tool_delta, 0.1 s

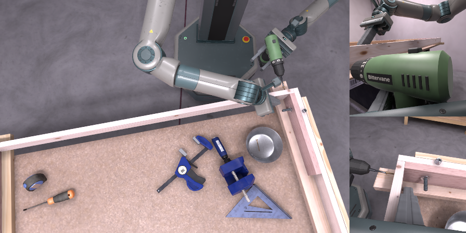R 388 989 343, 66 74 12, 18 0 -98, 0. L 347 1031 534, -73 5 -68, -68 -9 72, 48. Camera 1050, -1 96 28, 100 1 0

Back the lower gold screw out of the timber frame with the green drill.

R500490500499500501501 L501494503497498500492
